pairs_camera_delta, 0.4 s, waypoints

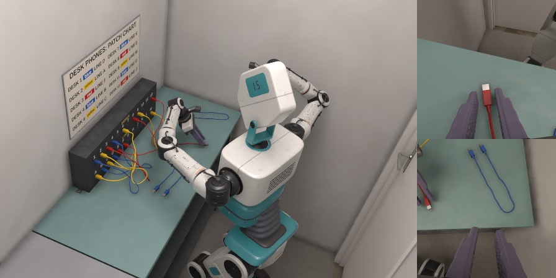R 179 -191 2150, -45 50 74, 52 -52 67, 28. L -31 9 2169, 47 64 61, 5 67 -74, 28. Camera 1472, 12 -74 -66

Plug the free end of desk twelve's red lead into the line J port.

R: position x=+0 y=+0 z=+0 | L: position x=-1 y=+8 z=+8 grip=-28
